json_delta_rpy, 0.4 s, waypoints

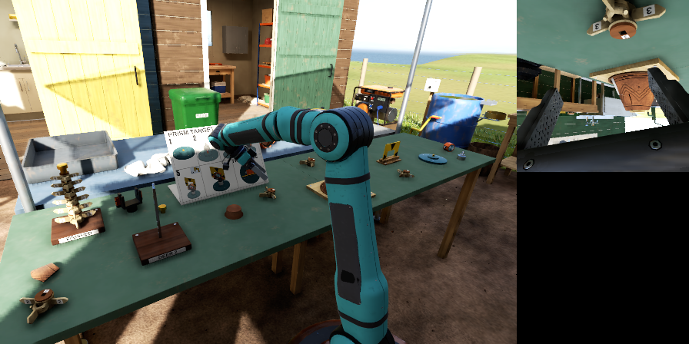R 628 -180 115, -59 -47 -65, 73 -66 -18, 88. Base. Camera -80 592 599, 63 -66 -41, -71 -70 3

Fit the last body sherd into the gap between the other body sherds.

{"arm": {"position": {"x": 68.6, "y": 170.2, "z": 7.9}, "rotation": {"roll": 14.3, "pitch": -10.1, "yaw": 12.4}}, "base": {"forward": 0.0, "left": -0.1, "turn_left": 0.0}}
